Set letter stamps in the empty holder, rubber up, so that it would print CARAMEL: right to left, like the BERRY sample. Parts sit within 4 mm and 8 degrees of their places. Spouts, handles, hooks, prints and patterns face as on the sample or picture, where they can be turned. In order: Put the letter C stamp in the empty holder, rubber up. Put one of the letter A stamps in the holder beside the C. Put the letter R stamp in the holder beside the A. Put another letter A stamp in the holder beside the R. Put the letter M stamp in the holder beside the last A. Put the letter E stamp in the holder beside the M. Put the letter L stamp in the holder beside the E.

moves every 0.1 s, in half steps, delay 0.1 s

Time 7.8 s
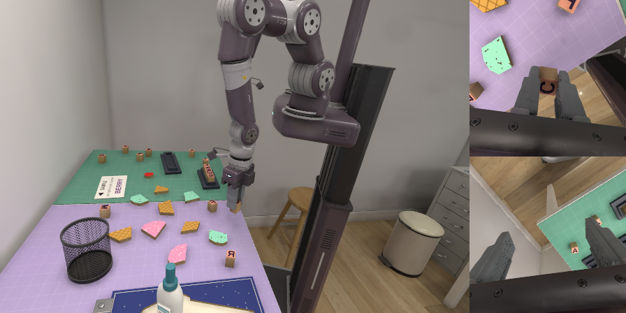C523 R511566534500600500482500402094e537444533 L512604408500600500558500582023e504478402

L502486500
hold
hold
hold
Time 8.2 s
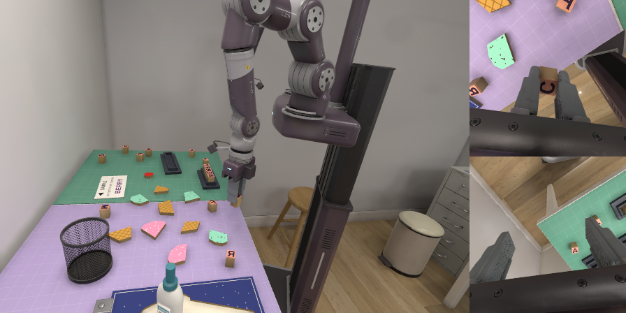C523 R511566534500600500482500402094e537444533 L512600408500600500558500582023e506474403

B503501503
B513506510
B526512521
B539517531
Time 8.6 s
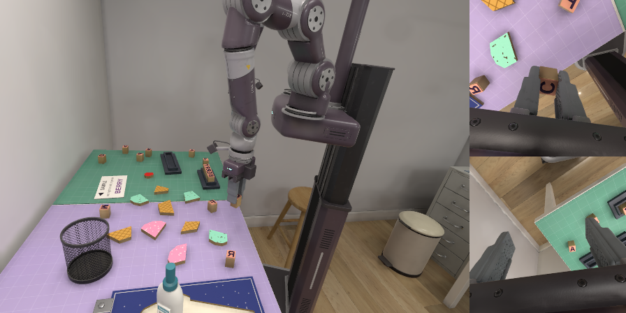C523 R508566532499600500484500401094e534444531 L512600406499600500556500583023e504474402

B548522539
B554525543
B554525543
B551524541
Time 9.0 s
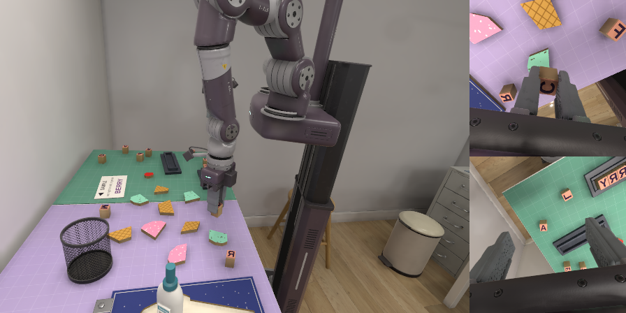C523 R478566517500600500496500400094e509444520 L497600392500600500546500589023e493474388

B544521536
B533515528
B520509517
hold
